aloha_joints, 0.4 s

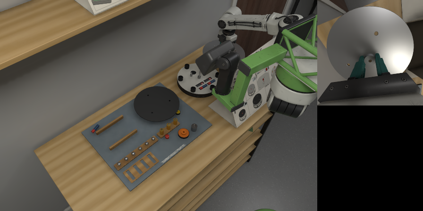R joints 55 95 -113 77 101 -69 -74, 898 -280 127, 0 1 -100, -100 -4 0, 31. Torso joints 501. Base. Camera 49 665 1120, 55 -32 -77, -52 -85 -1
[0.962, 1.662, -1.964, 1.343, 1.763, -1.209, -1.286, 0.33, 0.501, 0.000, 0.000, 0.000]

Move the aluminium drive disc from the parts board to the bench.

[0.897, 1.537, -1.960, 0.986, 1.765, -1.225, -1.547, 0.00, 0.503, 0.000, 0.000, 0.000]
